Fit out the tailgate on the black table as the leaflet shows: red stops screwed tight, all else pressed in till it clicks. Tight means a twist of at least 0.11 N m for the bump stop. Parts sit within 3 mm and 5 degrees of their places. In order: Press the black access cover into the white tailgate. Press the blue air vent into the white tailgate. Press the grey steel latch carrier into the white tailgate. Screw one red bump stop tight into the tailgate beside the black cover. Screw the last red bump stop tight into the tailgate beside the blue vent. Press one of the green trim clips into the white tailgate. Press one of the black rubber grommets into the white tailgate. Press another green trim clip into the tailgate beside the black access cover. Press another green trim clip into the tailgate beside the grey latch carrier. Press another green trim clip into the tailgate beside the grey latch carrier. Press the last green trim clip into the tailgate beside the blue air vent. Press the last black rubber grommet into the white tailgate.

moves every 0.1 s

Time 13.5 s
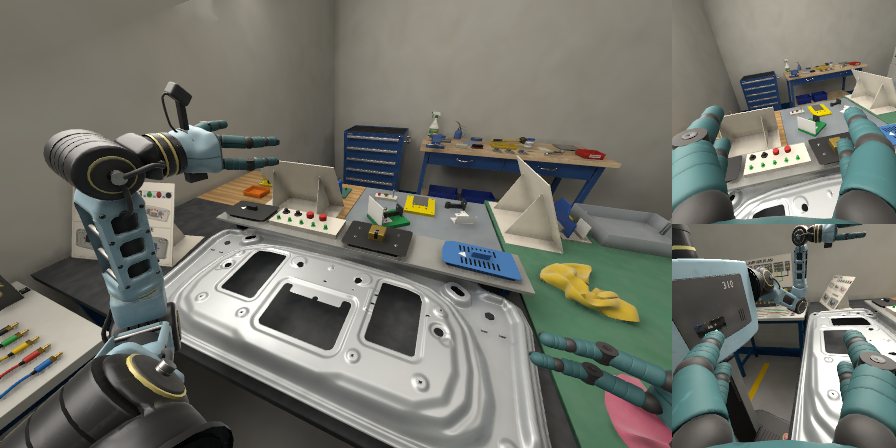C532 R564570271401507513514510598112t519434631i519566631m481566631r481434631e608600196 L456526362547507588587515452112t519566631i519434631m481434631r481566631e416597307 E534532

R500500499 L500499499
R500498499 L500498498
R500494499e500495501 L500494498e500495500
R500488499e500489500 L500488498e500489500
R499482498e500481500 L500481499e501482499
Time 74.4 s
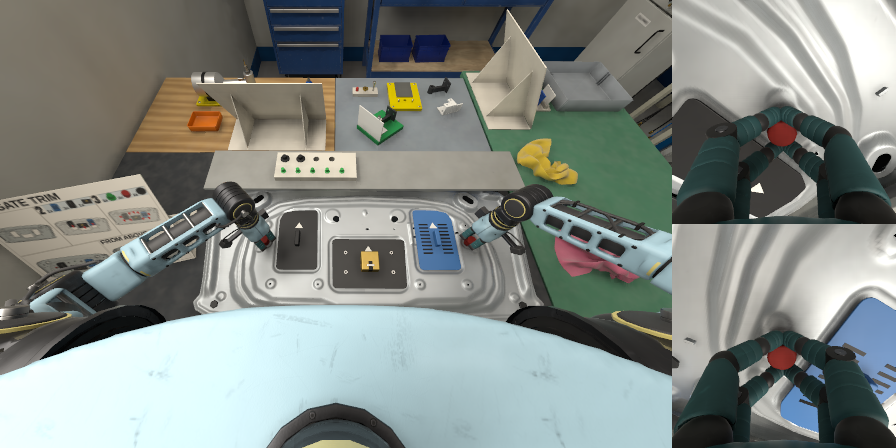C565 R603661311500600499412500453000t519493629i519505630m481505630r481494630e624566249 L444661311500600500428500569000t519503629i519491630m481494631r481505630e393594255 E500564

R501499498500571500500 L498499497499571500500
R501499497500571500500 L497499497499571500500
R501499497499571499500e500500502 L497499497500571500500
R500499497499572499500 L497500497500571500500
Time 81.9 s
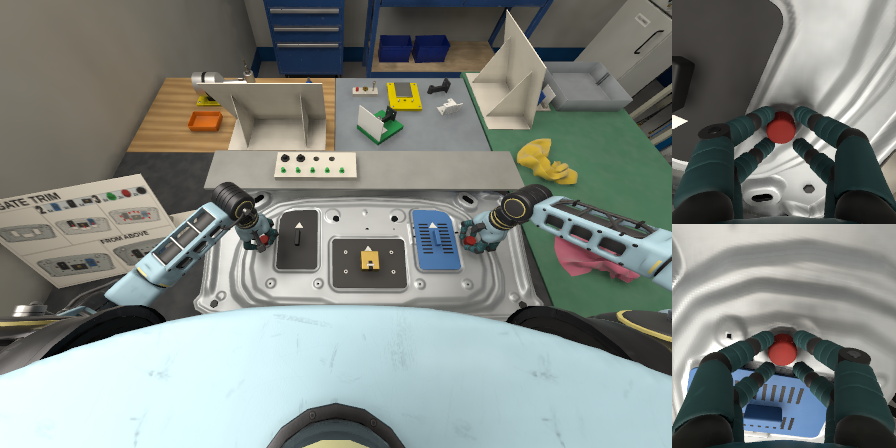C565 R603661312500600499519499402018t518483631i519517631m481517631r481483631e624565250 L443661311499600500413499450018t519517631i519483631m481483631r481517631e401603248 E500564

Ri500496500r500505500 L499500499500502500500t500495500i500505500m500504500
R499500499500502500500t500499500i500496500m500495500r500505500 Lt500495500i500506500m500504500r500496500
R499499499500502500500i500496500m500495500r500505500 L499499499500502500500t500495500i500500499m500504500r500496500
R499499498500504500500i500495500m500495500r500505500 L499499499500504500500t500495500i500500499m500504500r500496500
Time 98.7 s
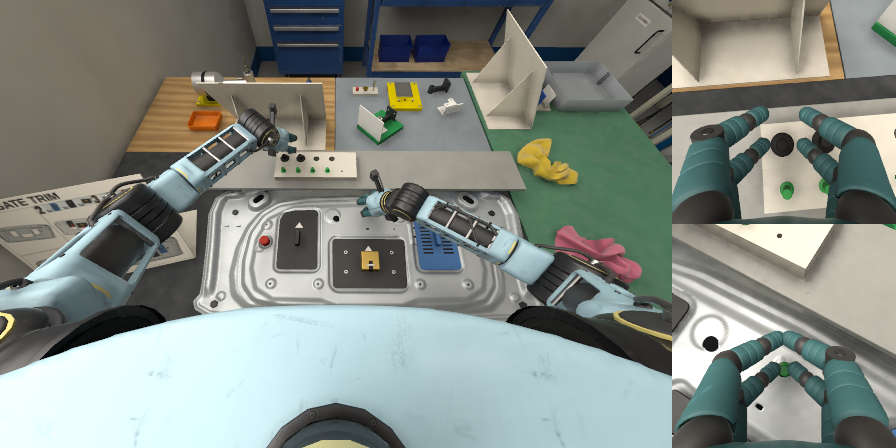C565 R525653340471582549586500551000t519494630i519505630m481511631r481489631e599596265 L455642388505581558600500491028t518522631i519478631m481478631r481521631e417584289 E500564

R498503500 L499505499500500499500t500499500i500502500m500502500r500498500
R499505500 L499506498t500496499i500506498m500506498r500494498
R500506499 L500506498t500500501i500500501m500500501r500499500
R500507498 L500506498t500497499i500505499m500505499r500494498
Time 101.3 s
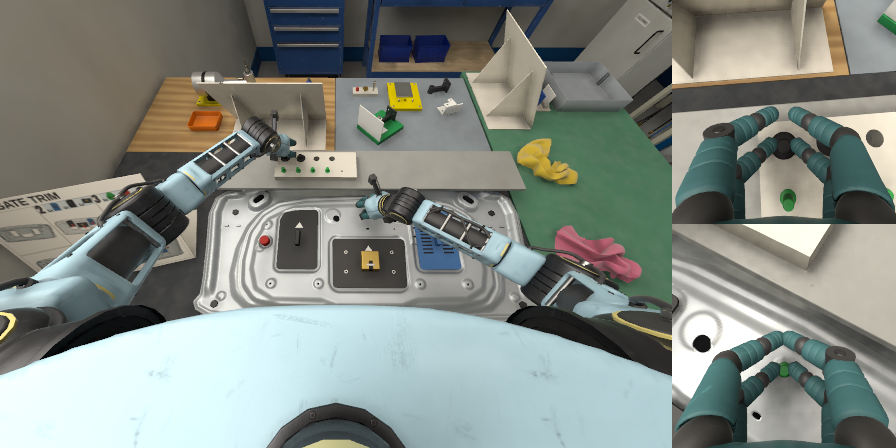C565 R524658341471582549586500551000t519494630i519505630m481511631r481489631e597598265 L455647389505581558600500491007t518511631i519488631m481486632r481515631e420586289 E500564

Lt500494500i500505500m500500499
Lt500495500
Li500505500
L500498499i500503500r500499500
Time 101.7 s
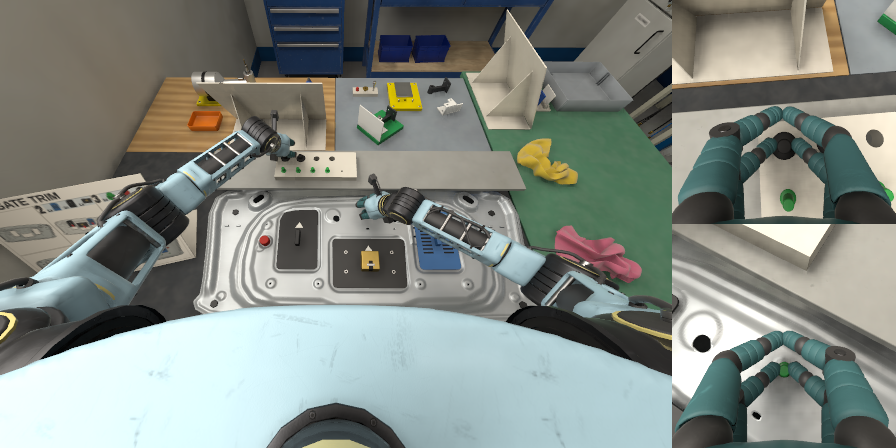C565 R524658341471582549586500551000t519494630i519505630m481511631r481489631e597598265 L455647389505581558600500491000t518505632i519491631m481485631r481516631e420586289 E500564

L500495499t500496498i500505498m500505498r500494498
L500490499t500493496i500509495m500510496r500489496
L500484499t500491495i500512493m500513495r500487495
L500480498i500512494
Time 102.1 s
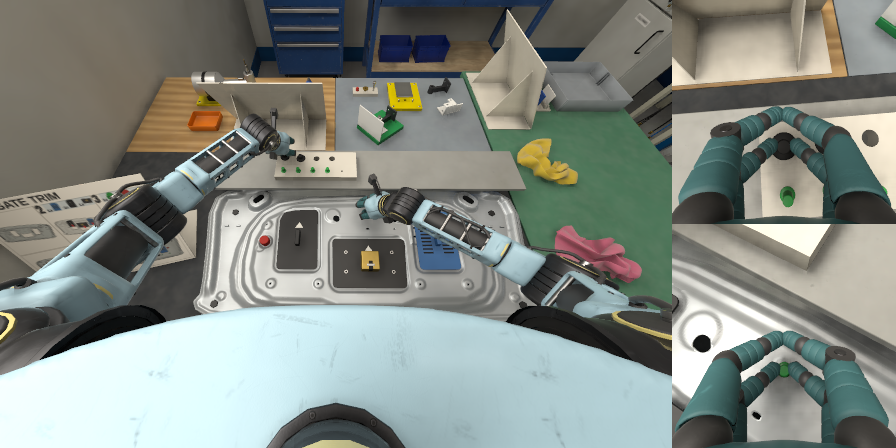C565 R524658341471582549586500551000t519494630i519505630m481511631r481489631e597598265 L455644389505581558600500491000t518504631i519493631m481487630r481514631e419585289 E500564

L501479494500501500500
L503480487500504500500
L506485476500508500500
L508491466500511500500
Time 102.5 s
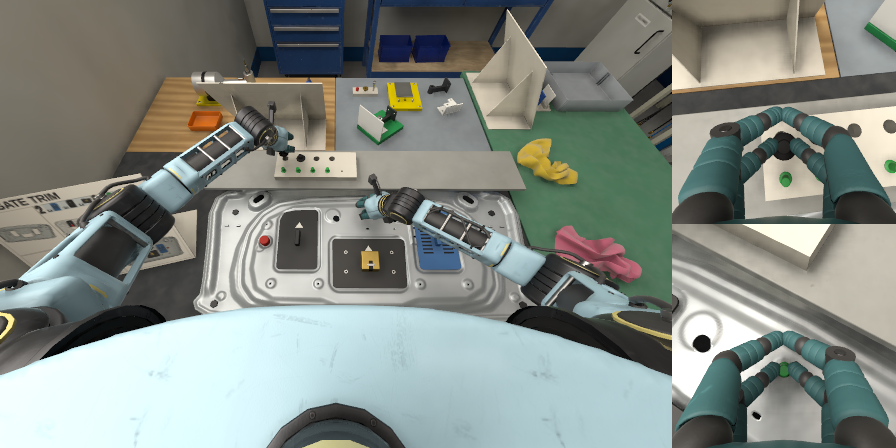C565 R524658341471582549586500551000t519494630i519505630m481511631r481489631e597598265 L456638385507581558599500487000t518504630i519493631m481487630r481514631e414584288 E500564

L511498460500513500500
L514502459499515500500e478506480
L519506460499515500500
L522508462499515500500
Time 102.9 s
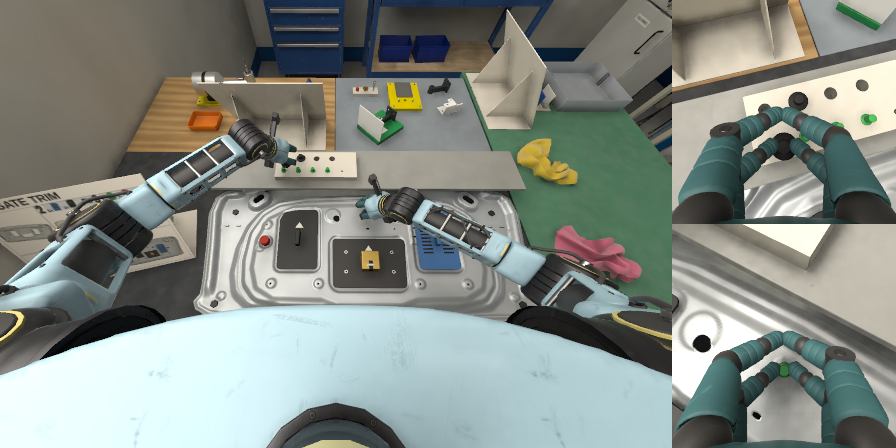C565 R524658341471582549586500551000t519494630i519505630m481511631r481489631e598598265 L461638373516581556596501472000t518504630i519493631m481487630r481514631e406586281 E500564

L525510464500515500500
L526510465500515500500
L527511466499515499500
L528511466499515499500
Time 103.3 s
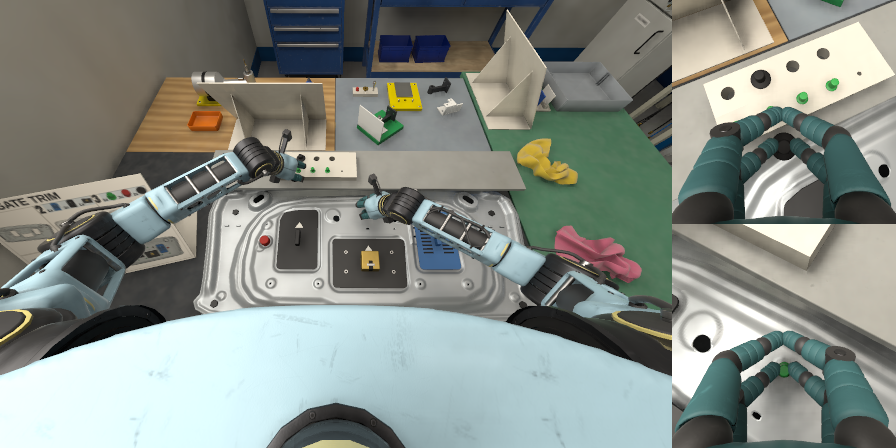C565 R524658341471582549586500551000t519494630i519505630m481511631r481489631e598598265 L469641361525581553590501456000t518504630i519493631m481487630r481514631e403587277 E500564

L529510468499515499500
L530509469500515500500
L532508470500515500500
L533507471500515500500
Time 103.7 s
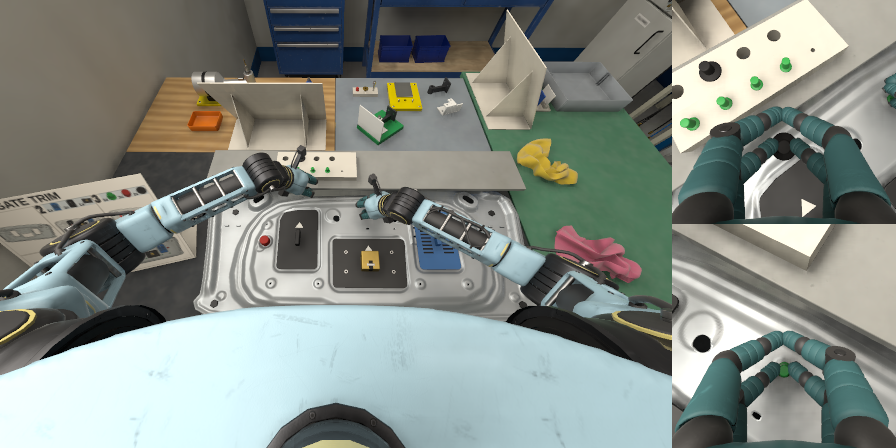C565 R524658341471582549586500551000t519494630i519505630m481511631r481489631e597598265 L479644351534581548581501442000t518504630i519493631m481487630r481514631e403589276 E500564

L534506473500514500500
L535505474500514500500
L536505474500514500500
L535505475499514500500
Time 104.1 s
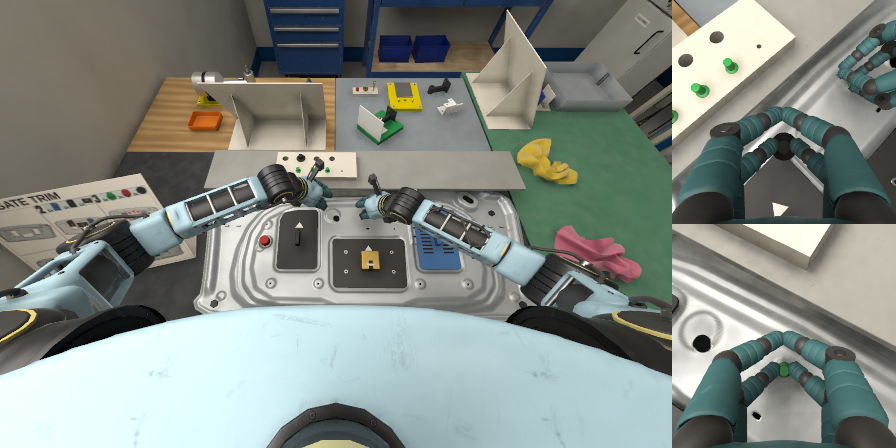C565 R524658341471582549586500551000t519494630i519505630m481511631r481489631e597598265 L491646342541581542570501429000t518504630i519493631m481487630r481514631e406591276 E500564

L533507476499514500500
L529508479500512500500
L521511485500509499500
L512512491
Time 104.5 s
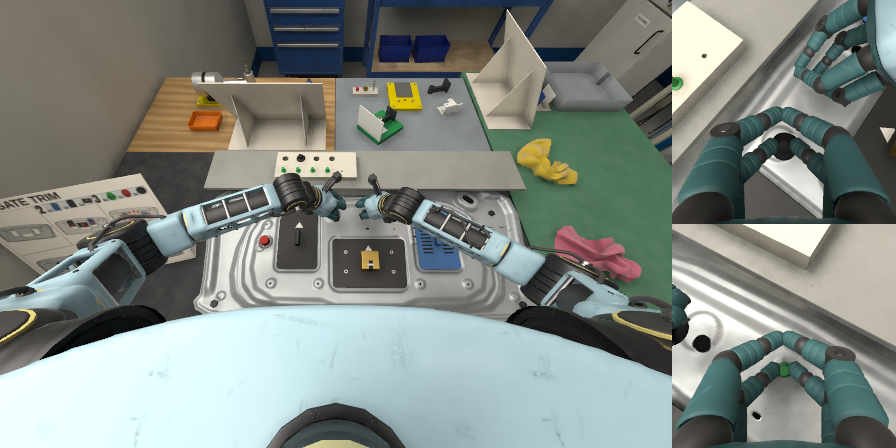C565 R524658341471582549586500551000t519494630i519505630m481511631r481489631e597598265 L501649335546581535560501420000t518504630i519493631m481487630r481514631e410593278 E500564

L506512495
L502510498500501500500
hold
hold
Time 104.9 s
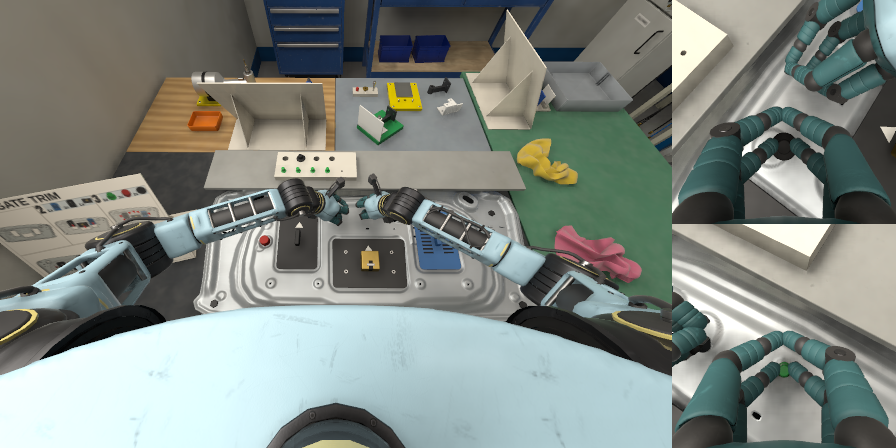C565 R524658341471582549586500551000t519494630i519505630m481511631r481489631e597598265 L503653334547581534558500419000t518504630i519493631m481487630r481514631e412594278 E500564

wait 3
L500500499
L499502499
L499503499
L499505499
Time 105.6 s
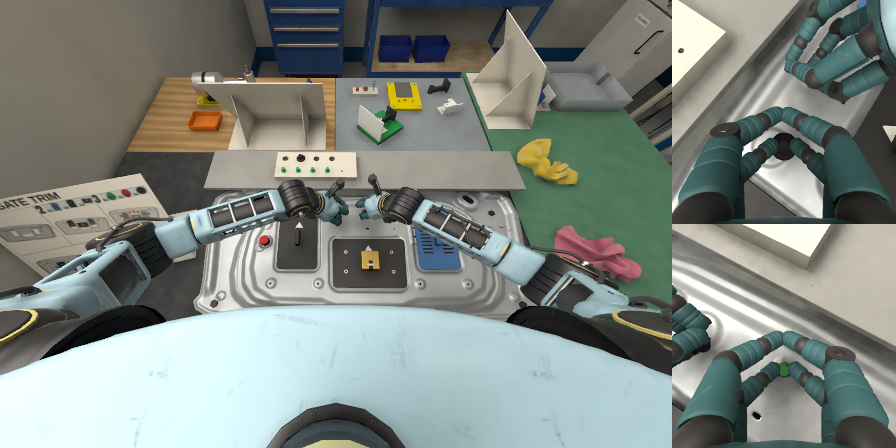C565 R524658341471582549586500551000t519494630i519505630m481511631r481489631e597598265 L503653334547581534558500418000t518504630i519493631m481487630r481514631e412594277 E500564

L500506500
L500506499
L500506499
L500506499
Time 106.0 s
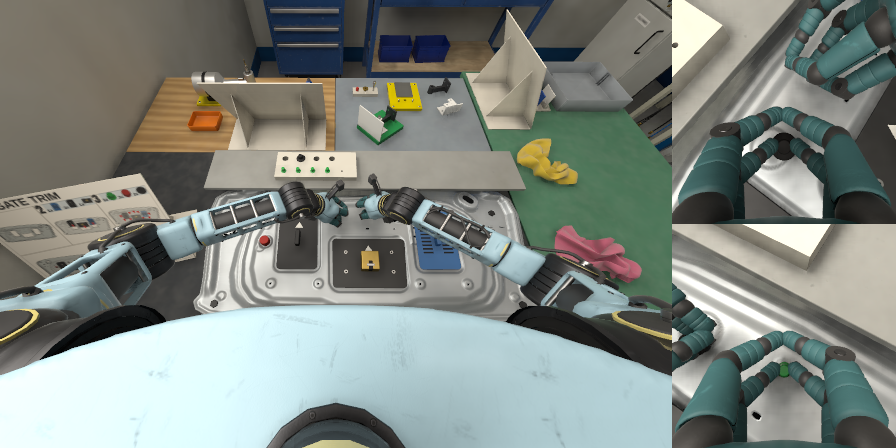C565 R524658341471582549586500551000t519494630i519505630m481511631r481489631e597598265 L503656334547581534558500418000t518504630i519493631m481487630r481514631e412595277 E500564

L500507499
L500507500
L500507499
L500505499
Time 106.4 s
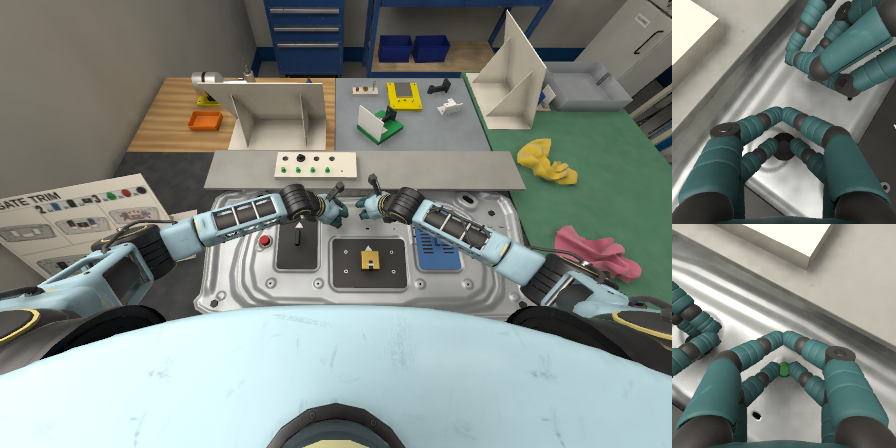C565 R524658341471582549586500551000t519494630i519505630m481511631r481489631e597598265 L503658334547581534558500418000t518504630i519493631m481487630r481514630e413596277 E500564

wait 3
L500502499t500495497i500509495m500510496r500491496
L499497499t500505500i500499499m500502499r500498499
L498487501500499500500t500515500i500489500m500494500r500506500
L494476505500498500500t500517501i500486501m500492501r500508501
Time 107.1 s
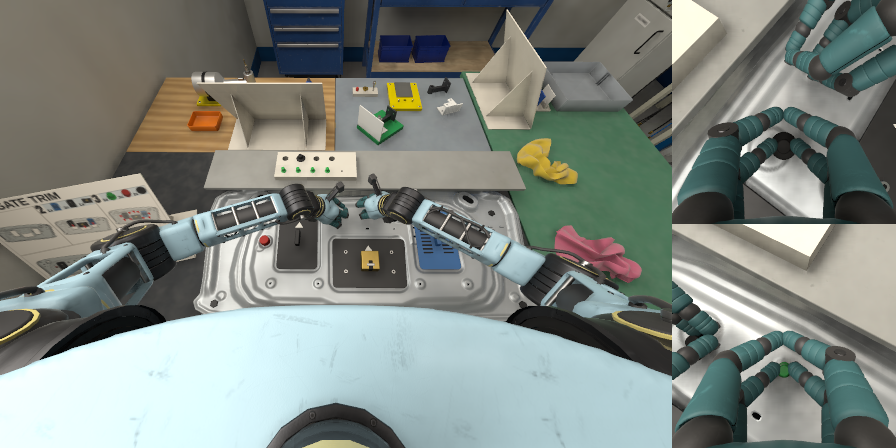C565 R524658341470582549586500551000t519494630i519505630m481511631r481489631e597598265 L503657334547581534558500418000t518507630i519492630m481486630r481514630e412595277 E500564

L482471515500493500500m500491501r500508501
L470474526499489501500m500495501r500505501
L459480536499485501500m500498500r500502500
L455484540499483501500
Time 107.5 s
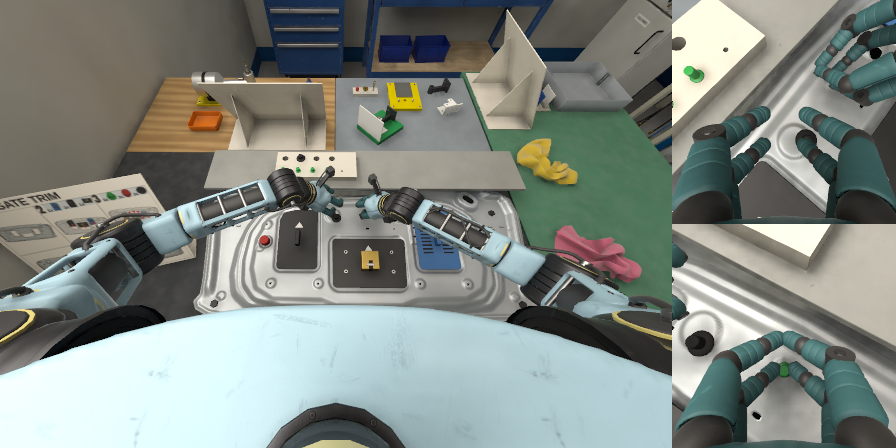C565 R524658341471582549586500551000t519494630i519505630m481511631r481489631e597598265 L496649339544582537565500424026t518522631i519479631m481478631r481522631e408591278 E500564

L454487541499482501500i500499500
L454487541499482502500
L454488541498482502500
L454488541498483502500
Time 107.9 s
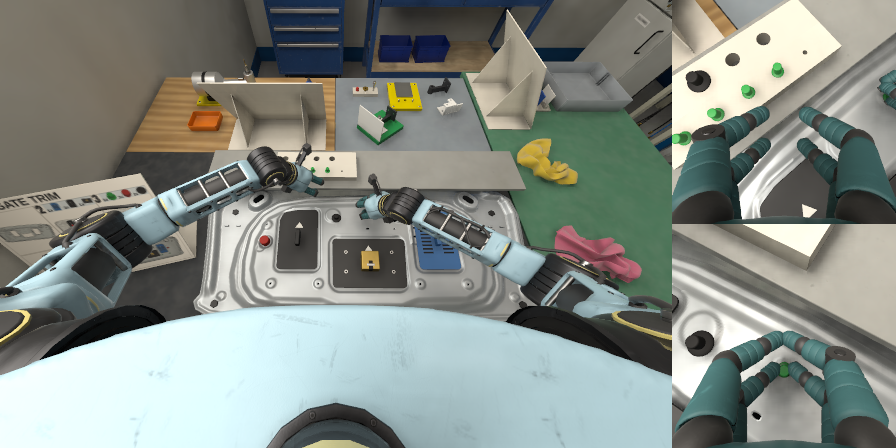C565 R524658341471582549586500551000t519494630i519505630m481511631r481489631e597598265 L479644355533583544580500440028t518522631i519478631m481478631r481522631e405588279 E500564

L454488541499483501500
L455489540499483501500
L457490538499483501500
L463494533499485501500
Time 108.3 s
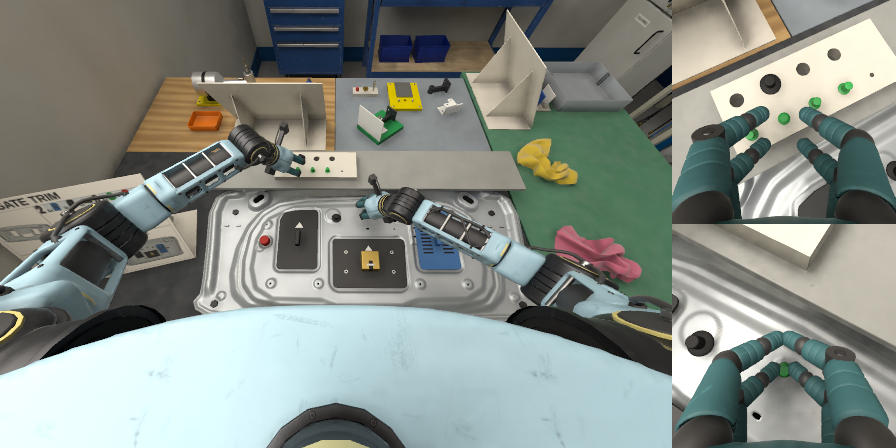C565 R524658341471582549586500551000t519494630i519505630m481511631r481489631e598598265 L463640369523584548590500457028t518522631i519478631m481478631r481522631e405584282 E500564

L474501523500489501500
L485508512500494501500
L494508504
hold
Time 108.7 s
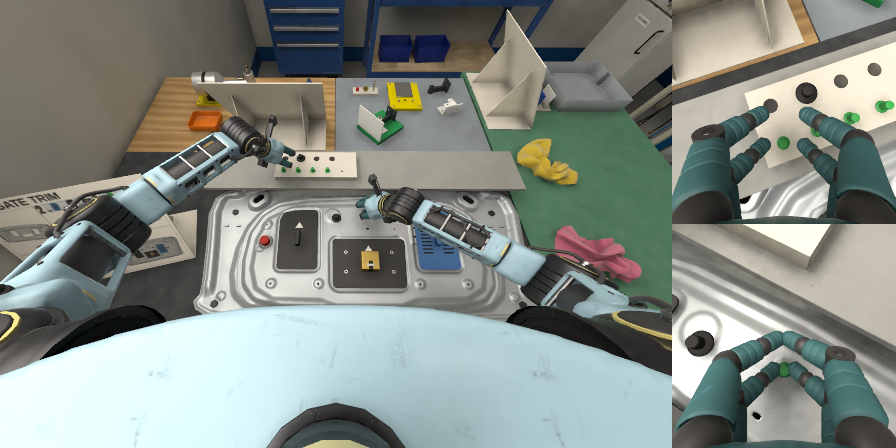C565 R524658341471582549586500551000t519494630i519505630m481511631r481489631e598598265 L456642375518585550594500466028t518522631i519478631m481478631r481522631e406584283 E500564

hold
hold
hold
R500500499t500504498i500492496m500488495r500512495 L501505499t500495500i500505500m500505500r500495500
R500498499t500497500i500501499m500496498r500503498 L501511498
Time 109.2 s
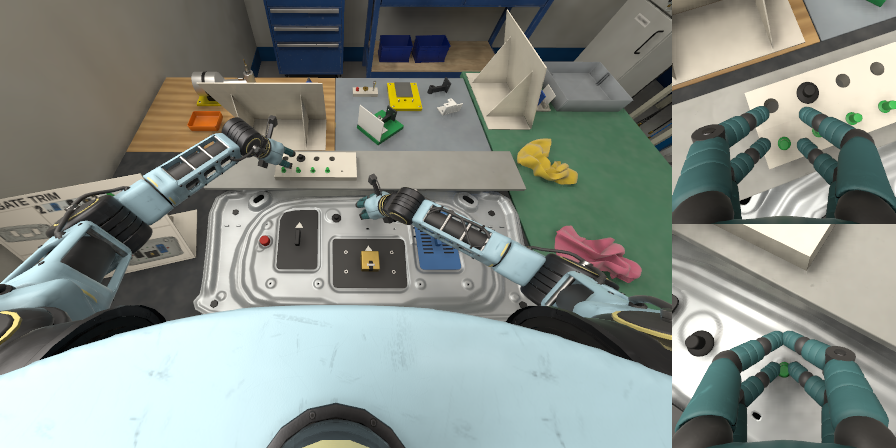C565 R524658341471582549586500551000t519494630i519505630m481511631r481489631e598598265 L456642375518585550594500466028t518522631i519478631m481478631r481522631e406584283 E500564

R500498499t500489501i500512501m500506500r500494500 L501514498t500495500i500505500r500495500
Rt500487501i500515501m500509500r500491500 L501512498t500495500i500505500m500505500r500495500
Rm500510500r500490500 L500508499t500495500i500505500m500505500r500495500
Rm500506500r500494500 Lt500495500i500505500m500505500r500495500
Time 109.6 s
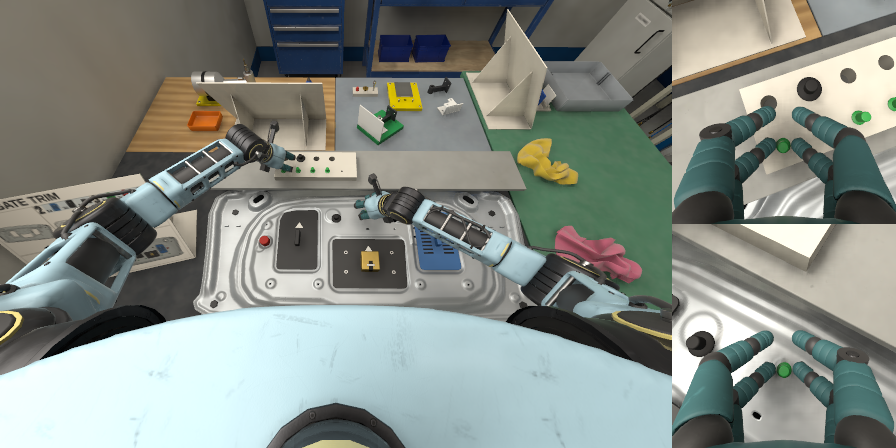C565 R524658341471582549586500551017t519483631i519516631m481517631r481483631e598598264 L456646375518585550594500466015t518515631i519484631m481484631r481516631e407585282 E500564

Rm500502500r500498500 L500502499t500495500i500505500m500505500r500495500
Lt500495500i500505500m500505500r500495500
Lt500495500i500505500m500499500r500499500
Lt500495500i500505500m500499500r500501500
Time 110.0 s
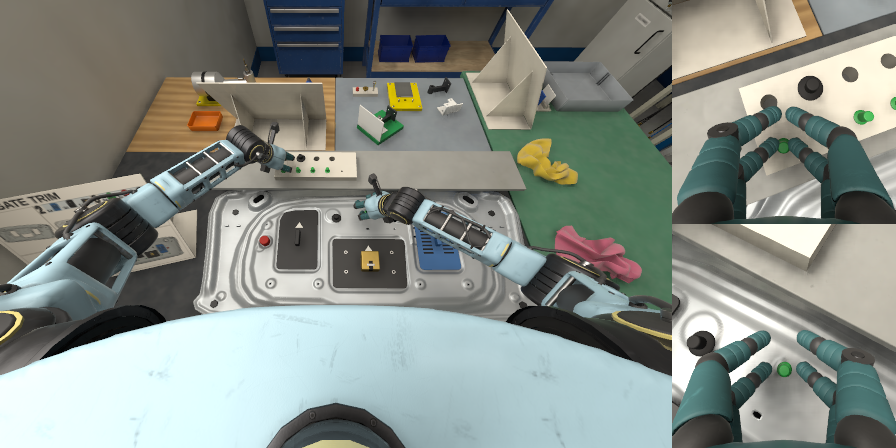C565 R524658341471582549586500551024t519480631i519520631m481521631r481479631e598598264 L456647375518585550594500466001t518508631i519491631m481487632r481512632e408585283 E500564

Lt500496500i500505500
L500498499t500498499i500504498m500507498r500493498
L500491498t500495496i500509495m500512495r500488495
R500498499 L500482497t500493495i500512493m500515494r500485494
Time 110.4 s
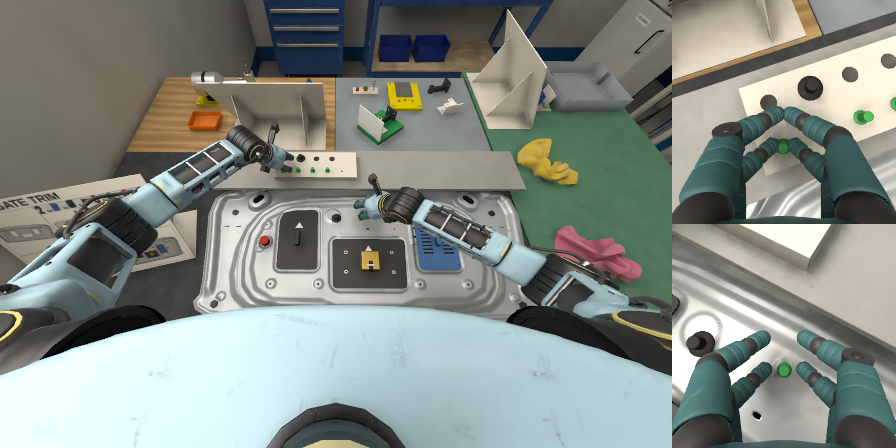C565 R524658341471582549586500551024t519480631i519520631m481521631r481479631e598598264 L456647375518585550594500466000t518506631i519493631m481488631r481511631e408585283 E500564

R500491499 L500474490500502500500
R498482500 L499471481500505500500
R490477506e496495512 L499478462500510500500i500510495
R481476513 L499488445500515500500
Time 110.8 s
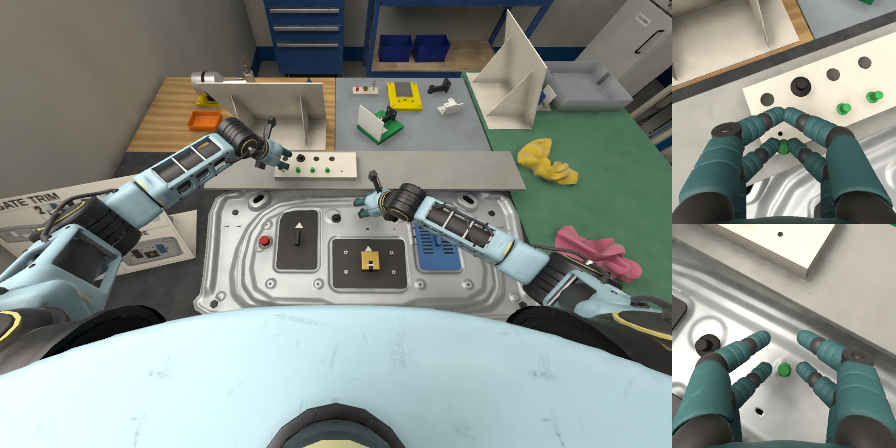C565 R523653341471582549586500551024t519480631i519520631m481521631r481479631e598597265 L456638370520585549592501461000t518506630i519494630m481489631r481511631e401582280 E500564

R471479520500500499500 L499499433499519500500
R466483524499500499500 L498504429499520499500
R463486526 L499507429499520499500
R463488527499500499500 L499509428499520499500
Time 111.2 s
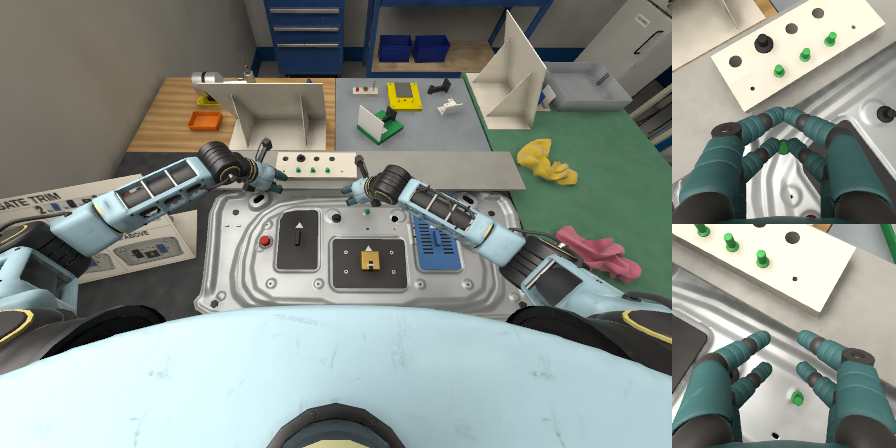C565 R515648348471582549586500551024t519480631i519520631m481521631r481479631e589598274 L456638350529585545584501445000t518506630i519494630m481489631r481510631e389579267 E500564

R463489527 L500510428499521500500
R464489527499500499500 L500511428499521500500
R463489527e459490527 L500511428499521500500
R463488527 L500510428499520500500
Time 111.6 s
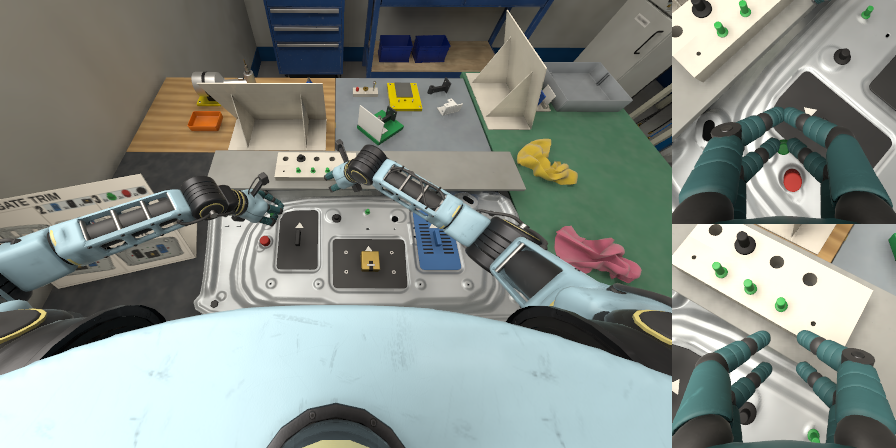C565 R501644358472584547586500551024t519480631i519520631m481521631r481479631e575597283 L456642324539585536567501426000t518506630i519494630m481489631r481510631e380572255 E500564

R463489527500500500500 L500510428499520500500
R463489527 L501510428499520500500
R464489527500500500500 L501511428499521500500
R465490526499500500500 L501511429499520500500
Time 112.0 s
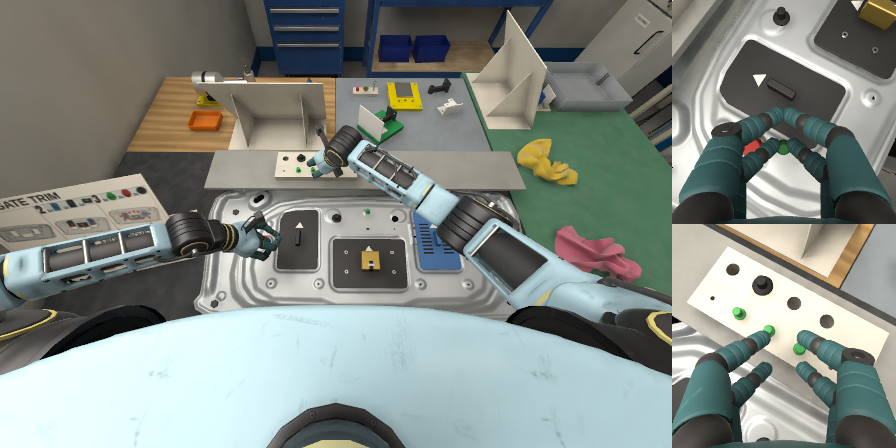C565 R488641368472584546586500551024t519480631i519520631m481521631r481479631e560591290 L456645301546585526548501412000t518506630i519494630m481489631r481510631e376564246 E500564

R470494522 L501513435499519500500
R477498517 L501515444499516500500
R487504509 L501517462
R495507504 L501517479499506500500
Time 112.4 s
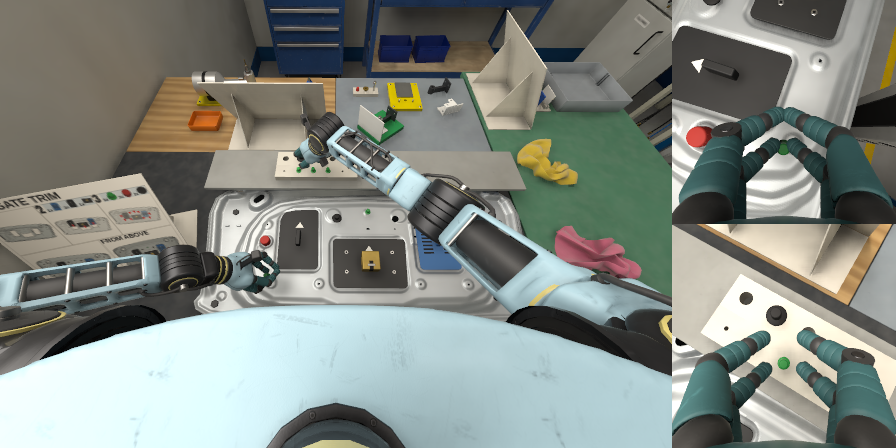C565 R479640374472585545586500552024t519480631i519520631m481521631r481479631e546584293 L457650282550585517531501405000t518506630i519494630m481489631r481510631e375560242 E500564

R501507500 L502512492
R502504499501500500500 L502507497
R502501499
hold
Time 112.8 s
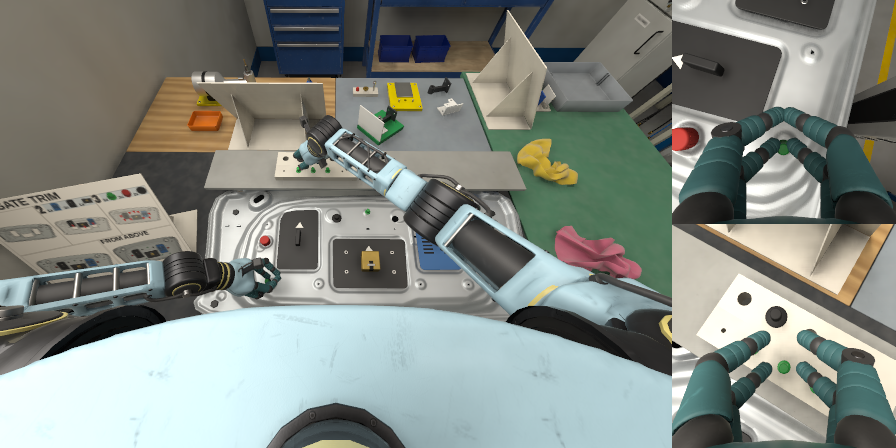C565 R478642375473585546586500552024t519480631i519520631m481521631r481479631e545585293 L457653280551585515529500404000t518506630i519494630m481489631r481510631e375561242 E500564

hold
Rt500503500i500497500m500496500r500504500
R501501498t500503499i500495499m500495499r500505499 L503501499
R501504497t500503500i500497500m500497500r500503500 L504502499
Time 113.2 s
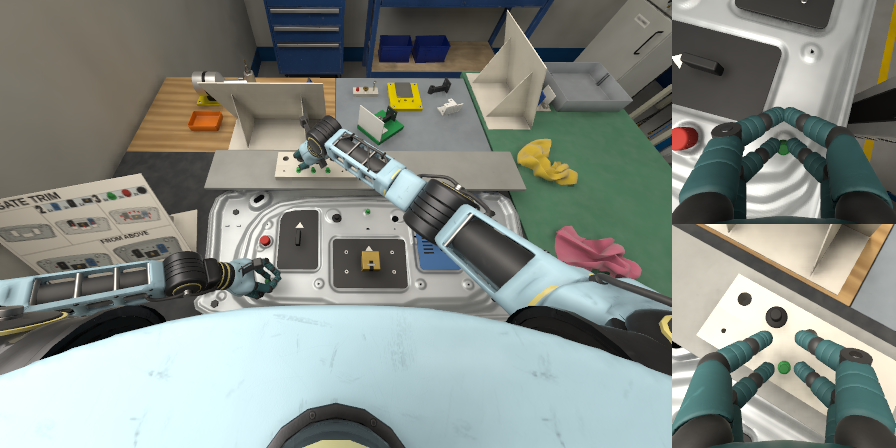C565 R478642375473585546586500552020t519482631i519518631m481518631r481482631e545584293 L457653280551585515529500404000t518506630i519494630m481489631r481510631e375562242 E500564

R501506497t500503499i500496499m500496499r500503499 L504504499
R501506498t500499500i500501500m500501500r500499500 L503506499
R501506498500500500500t500502499i500495499m500495499r500504499 L502507499
R502506498t500500501i500501501m500501501r500499501 L501507498
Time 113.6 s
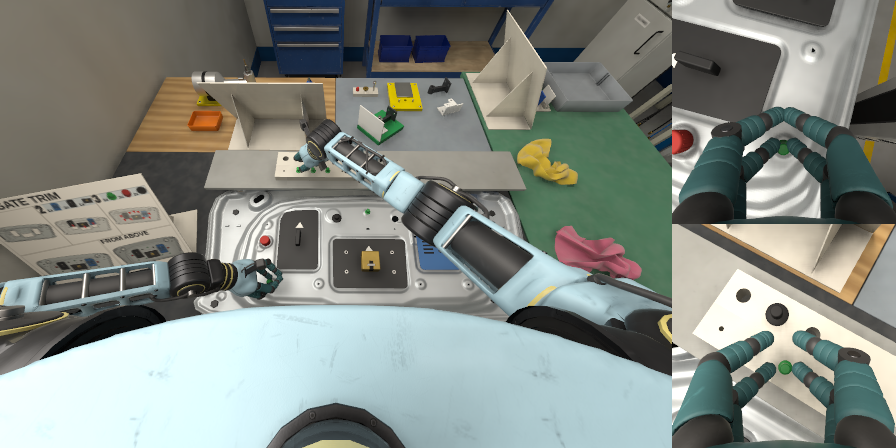C565 R478645374473585546586500552015t519483630i519515630m481515630r481484630e544585292 L458655280551585515529500404000t518506630i519494630m481489631r481510631e375564242 E500564

R502506498 L501506498
R502506499 L501506498
R501505499 L501506499
R501504499 L501507499
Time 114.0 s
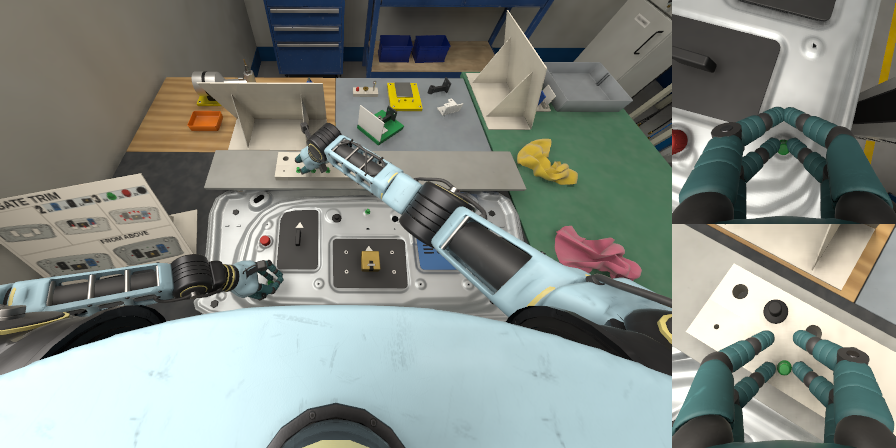C565 R479647374473585546586500551017t519483631i519516631m481517631r481483631e543585292 L458657280551585515529500404000t518506630i519494630m481489631r481510631e376565243 E500564

L501505499
hold
hold
Rt500506500i500494500m500494500r500505500 L500500499
R501500499 L500498499t500499499i500503498m500507497r500493497
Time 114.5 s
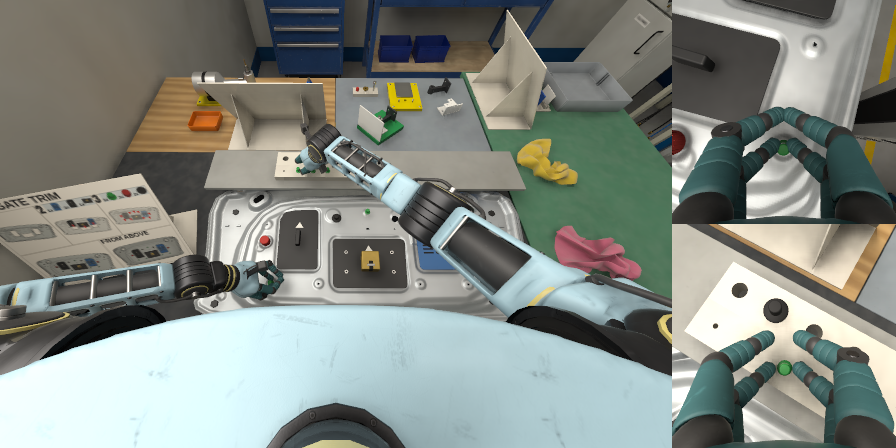C565 R478647375473585546586500551015t519485631i519516631m481516631r481484631e542585292 L458658280551585515529500404000t518506630i519494630m481489631r481510631e376566243 E500564

Rt500506500m500494500r500505500 Lt500509501i500492500m500497499r500504499
R502499499t500506500i500494500m500494500r500505500 Lt500514501i500486501m500491500r500510500
Rt500506500i500494500m500499500r500500499 L501499499t500513501m500490500r500510500
Rt500505500i500494500r500500499 L501498499i500491501
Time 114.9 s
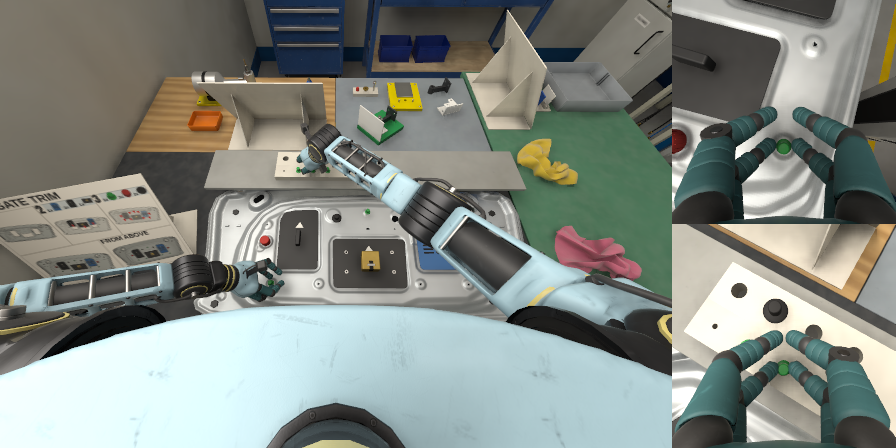C565 R479647375473585546586500551000t519493631i519508631m481512632r481487632e542585292 L457658280551585515529500404018t518518631i519484631m481482631r481518631e376565243 E500564

Rt500502499i500497499m500494498r500505499 L502491499m500497500r500503500
R501498498t500504497i500493496m500489496r500511497 L502483501500499500500
R501491498t500507495i500489493m500485493r500515494 L503478510500496500500
R502483497i500488494m500485493r500515494 L504478522500492500500
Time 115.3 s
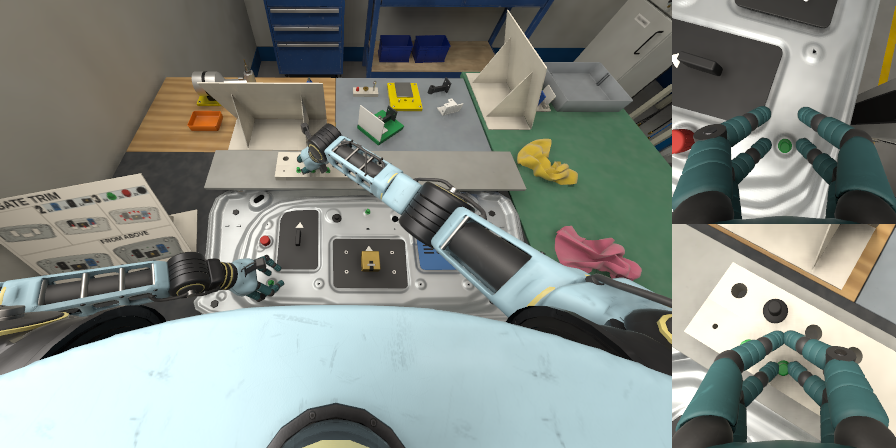C565 R479647374473585546586500551000t519494630i519506631m481511632r481488631e543585292 L458654281550585516530500405025t518521631i519480631m481479631r481521631e375563242 E500564

R505474494500498500500t500507497m500485493 L506482533500488500500
R512472487500496500500e530506503 L507486540500486500500
R523478474500492500500e548514498 L507490544501485500500
R534488460500488500500i500490495e563520490 L507492545501485500500
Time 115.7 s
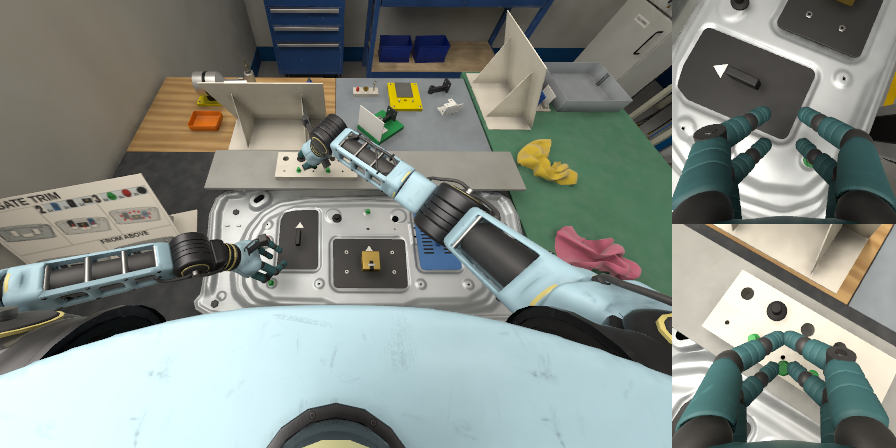C565 R482639371471585545584499555000t519495630i519506630m481510631r481488631e553587293 L459649293548585523544499410025t518521631i519480631m481479631r481521631e376566245 E500564

R542497450499485500500 L507493545501485500500
R545502446499483500500 L508493545501485500500
R545505445499483500500 L507493544501484500500
R544506446499483500500 L507493545501484500500e513519521
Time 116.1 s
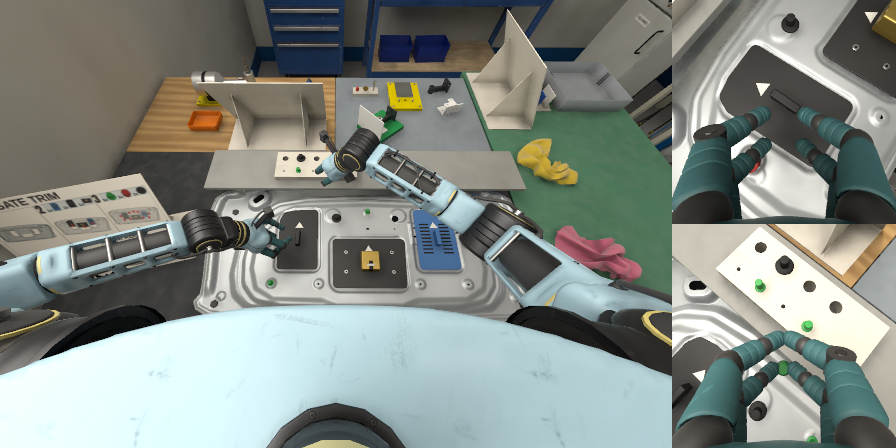C565 R493637357465584541575499567000t519495630i519506630m481510631r481488631e575594285 L461647307544585530557500418025t518521631i519480631m481479631r481521631e379572251 E500564

R544507446499483500500 L506493545501484500500
R544508446498483500500 L507494545501484500500
R545508446498483500500e556487467 L507494545500485500500
R545508446499483500500 L507493545500485500500
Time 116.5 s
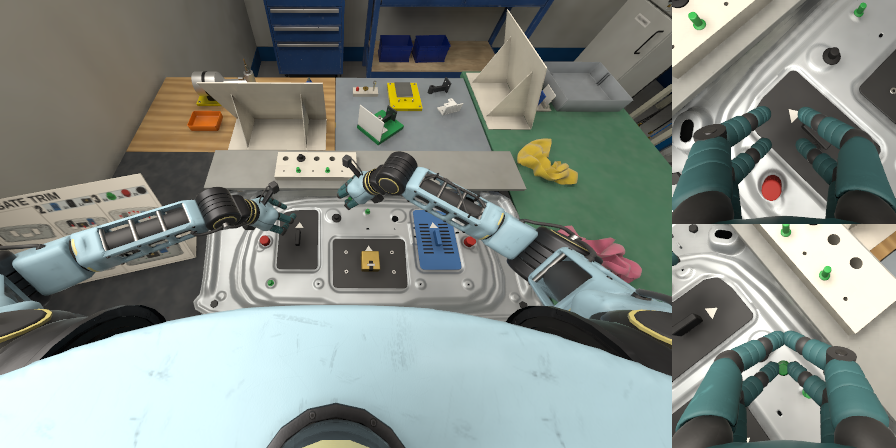C565 R510640337457584532559499581000t519495630i519506630m481510631r481488631e595594274 L463645325537585538572499431025t518521631i519480631m481479631r481521631e384578258 E500564

R545507446499483500500 L507493545501485500500
R544507447499483500500 L506493544501484501500
R544507447499483500500 L506493544501484501500
R543507447499483500500 L506493545501484500500
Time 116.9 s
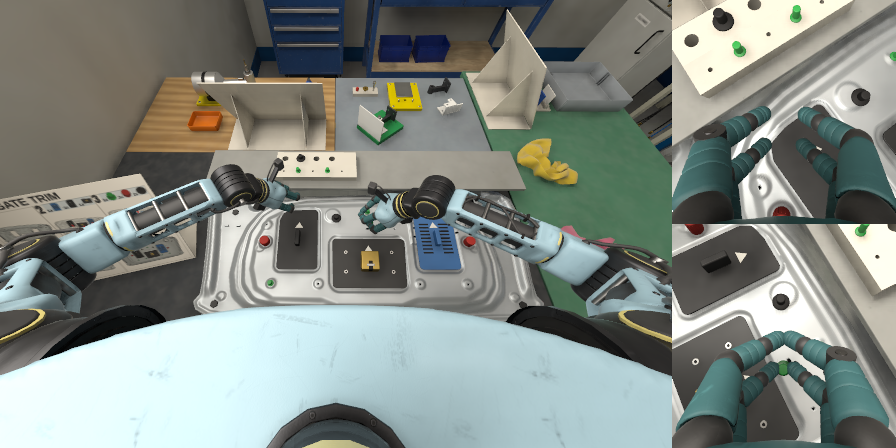C565 R524642320452585524543499591000t519495630i519506630m481510631r481488631e612585262 L464643340529585544583499445025t518521631i519480631m481479631r481521631e391584266 E500564

R543508447499483500500 L506493545501485500500
R544508447499483500500 L506494545501485500500
R544507447499483500500 L506494545501485501500
R544507446499483500500 L506494545501484501500
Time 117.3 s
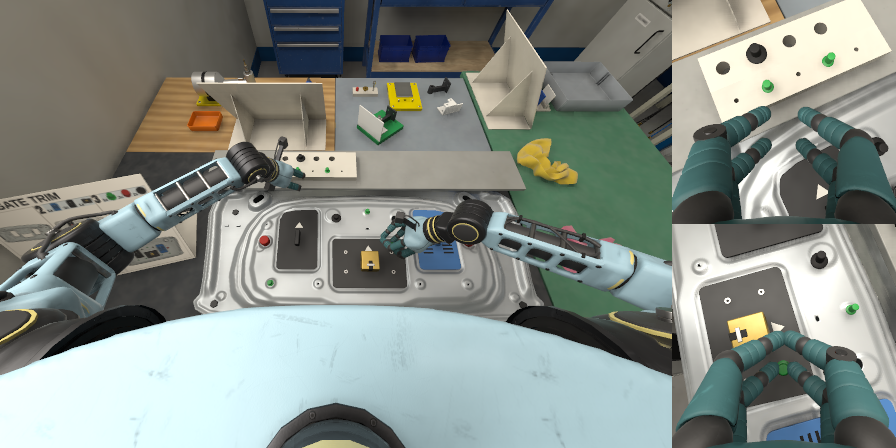C565 R539645302449585514524499597000t519495630i519506630m481510631r481488631e623571250 L466641356522585548592499460025t518521631i519480631m481479631r481521631e400587275 E500564

R543507446499483500500 L506494545501484500500
R542508448499484500500 L506495543501485500500
R538510454499485500500 L505498536501488500500
R532513461499488500500 L503502527501491501500
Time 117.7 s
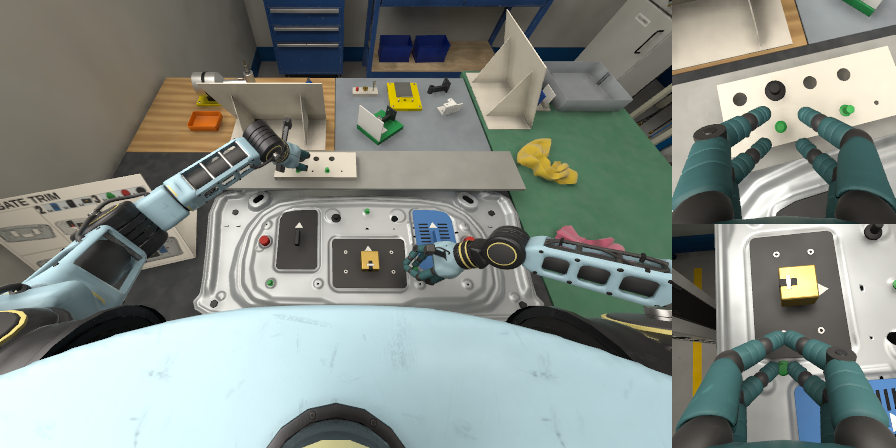C565 R551647287447585505508499600000t519495630i519506630m481510631r481488631e627555242 L467639370514585551597499475025t518521631i519480631m481479631r481521631e412588284 E500564

R521516474499492500500 L501506515501494501500
R510516486 L500508506
R502511495 L499507501
hold
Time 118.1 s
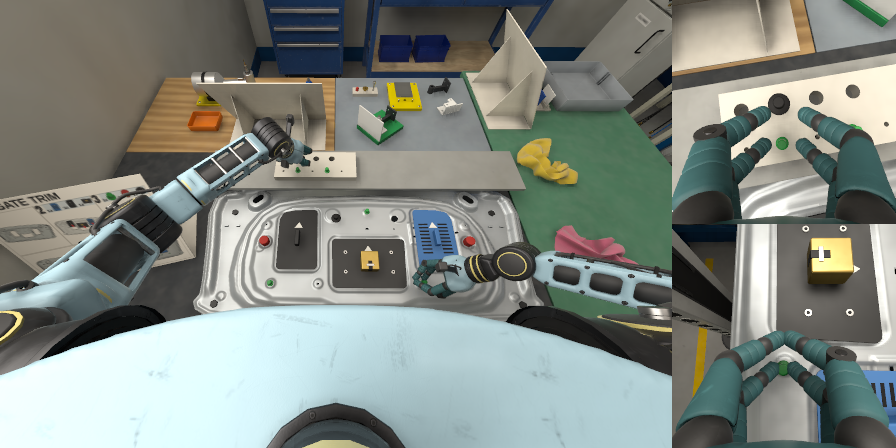C565 R558652279447585499499500600000t519495630i519506630m481510631r481488631e627553241 L468642375509585552598500482025t518521631i519480631m481479631r481521631e416588286 E500564

hold
hold
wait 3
R499500499 L498499499
hold
